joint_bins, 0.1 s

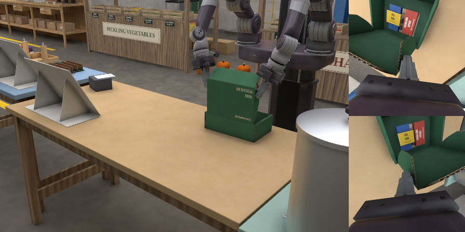R joints 2 45 -1 105 45 31 -39, 512 -122 210, 14 37 -92, 1 93 37, 0. L joints 2 32 21 95 46 30 -36, 502 126 209, 16 -35 -92, -8 93 -37, 0. Torso joints 786. Base. Camera 1780 775 662, -71 -61 -36, -65 76 0

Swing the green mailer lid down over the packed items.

128 121 134 138 145 120 111 1 128 121 136 135 138 123 115 1 128 128 128 128
